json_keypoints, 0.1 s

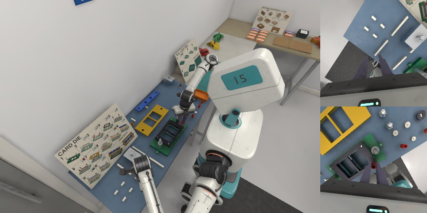R 326 -84 977, 0 0 -100, -71 -70 0, 18. L 311 385 1001, 0 0 -100, 70 -71 0, 38. Base. Camera 126 569 1896, 33 -57 -75, -86 -51 2
{"right": {"points": [326.4, -83.6, 1097.5, 339.3, -70.3, 977.4, 312.4, -96.9, 977.5]}, "left": {"points": [310.9, 384.6, 1121.1, 331.5, 364.3, 1001.2, 291.1, 405.3, 1001.1]}, "base": [0.0, 0.0, 0.000]}

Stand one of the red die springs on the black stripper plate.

{"right": {"points": [326.3, -84.9, 1096.5, 332.9, -77.7, 976.5, 318.8, -91.8, 976.5]}, "left": {"points": [310.7, 384.5, 1121.0, 331.2, 364.2, 1001.0, 290.9, 405.2, 1001.0]}, "base": [0.0, 0.1, 0.000]}
